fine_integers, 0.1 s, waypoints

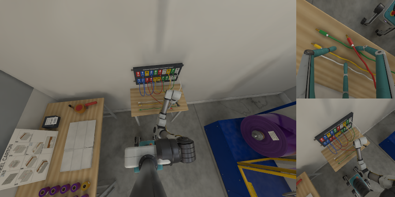R 489 -303 40, 11 0 -99, -3 100 0, 72, tips 0 -43 200, 37 21 200, -36 21 200. Base. Camera 43 -12 1137, 45 -4 -89, -9 -100 0
48944,-30323,4001,-409,30315,43,7188,0,-4252,19965,3708,2145,19959,-3604,2090,19979,0,0,0

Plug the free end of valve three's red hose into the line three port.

48724,-28342,7243,-426,30358,25,7218,0,-4190,19969,3612,2129,19993,-3631,2117,19983,-6,1,-1
